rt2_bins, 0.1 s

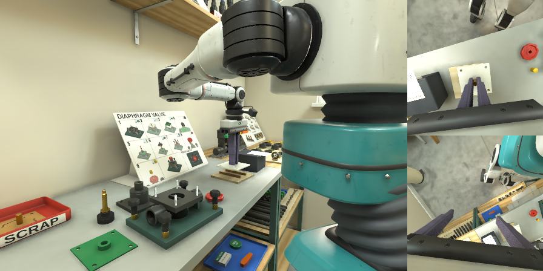R 322 -280 1150, 0 0 -100, 0 100 0, 128. L 505 42 894, 1 0 -100, -52 85 -1, 11. Base. Camera -265 425 1113, 94 -32 -13, -32 -95 0

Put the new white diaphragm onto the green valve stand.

0 128 128 128 128 128 128 0 123 130 124 128 128 128 255 128 128 128
